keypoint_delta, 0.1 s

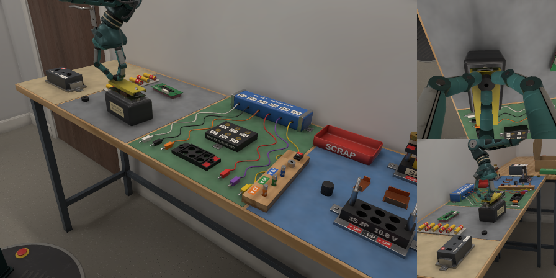R -285 349 1019, 5 100 2, 97 -5 23, 18, tips 0 -17 151, 14 8 151, -17 10 152. Base. Camera 1272, 1 49 87, 100 -2 0

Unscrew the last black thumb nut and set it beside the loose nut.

R503499497519499497479501511t500510495i488495494m515491492
